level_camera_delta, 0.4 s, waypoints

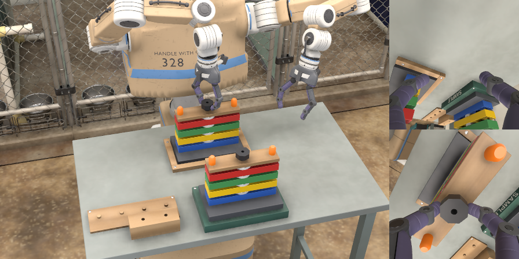R 29 1120 1474, 0 100 0, 71 0 -70, 31, tips 0 -24 146, 0 23 146. L 301 1174 1508, -27 91 -30, 75 0 -66, 70, tips 0 44 146, 0 -43 147. Base. Camera 2168, -1 64 77, 100 1 0

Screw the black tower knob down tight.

R501499499500496500506t500496500i500504500 L500500500500500500499t500499501i500500501 B501501500
